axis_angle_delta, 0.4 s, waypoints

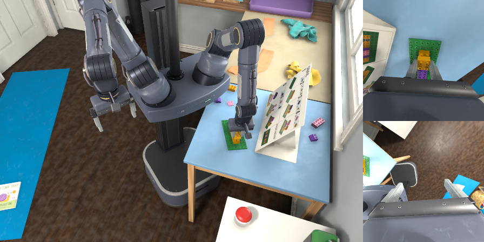R 300 -401 1182, 0 0 -100, 0 -100 0, 110. L 358 119 823, -16 7 -98, -44 -90 0, 31. Base. Camera 956 -507 1886, -58 31 -75, 50 86 -3

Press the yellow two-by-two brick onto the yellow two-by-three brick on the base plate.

right position: 0.0 0.0 0.0; rotation: -0.48 -0.87 0.01 0.1
left position: 0.0 -0.1 -1.1; gripper: 0.0
base: 0.0 0.0 0.0
